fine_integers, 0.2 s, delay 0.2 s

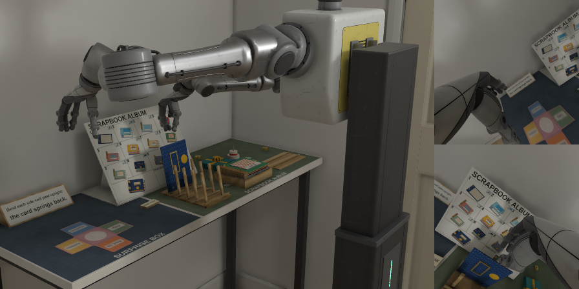R 677 -47 231, -5 0 -100, 100 0 -5, 14, tips 16 36 134, 26 66 135, 7 66 135, -11 43 71. L 574 419 339, 0 0 -100, -100 0 0, 104, tips 9 10 133, 25 -112 135, 6 -113 135, -11 -113 131. Base. Camera -681 1415 766, 59 -75 -29, -79 -62 0
67682,-4741,23144,-21972,-21939,553,1359,1616,3595,13401,2563,6570,13509,676,6579,13538,-1064,4290,7147,57389,41925,33895,-22150,22220,-1,10370,877,992,13309,2489,-11246,13485,649,-11257,13531,-1136,-11312,13133,0,0,0

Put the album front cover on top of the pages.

67446,-4654,21666,-21966,-21950,580,1354,1571,3577,13402,2584,6505,13524,675,6584,13535,-1065,4282,7147,57422,42015,33829,-22160,22225,-10,10370,877,992,13309,2491,-11245,13485,650,-11257,13531,-1137,-11312,13133,7,-1,-1
